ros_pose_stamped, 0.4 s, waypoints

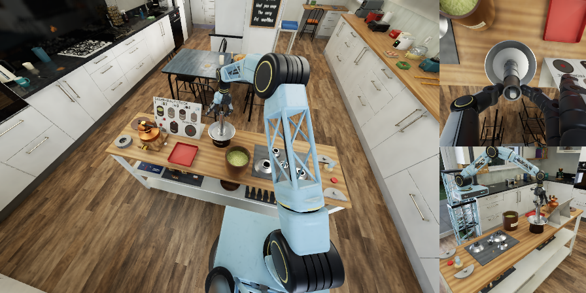R 797 391 301, 0 4 -100, 0 100 4, 29, tips 0 -29 175, 30 104 173, 0 24 178, -30 98 176. Base. Camera 12 221 994, 58 14 -80, 23 -97 0
pose: {position: {x: 0.7967, y: 0.3910, z: 0.3007}, orientation: {x: 0.002, y: 1.000, z: 0.022, w: 0.001}}
gripper: {position: 0.0289}
thumb: {thumb_x: 0.0000, thumb_y: -0.0287, thumb_z: 0.1753}
index: {index_x: 0.0303, index_y: 0.1035, index_z: 0.1731}
middle: {middle_x: 0.0000, middle_y: 0.0235, middle_z: 0.1776}
ring: {ring_x: -0.0303, ring_y: 0.0976, ring_z: 0.1755}
base: {forward: 0.0000, left: 0.0000, turn_left: 0.000}

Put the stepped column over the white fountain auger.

pose: {position: {x: 0.7968, y: 0.3912, z: 0.2999}, orientation: {x: 0.002, y: 1.000, z: 0.022, w: 0.002}}
gripper: {position: 0.0312}
thumb: {thumb_x: 0.0000, thumb_y: -0.0306, thumb_z: 0.1756}
index: {index_x: 0.0303, index_y: 0.1036, index_z: 0.1735}
middle: {middle_x: 0.0000, middle_y: 0.0240, middle_z: 0.1770}
ring: {ring_x: -0.0303, ring_y: 0.0972, ring_z: 0.1757}
base: {forward: 0.0002, left: 0.0000, turn_left: 0.000}
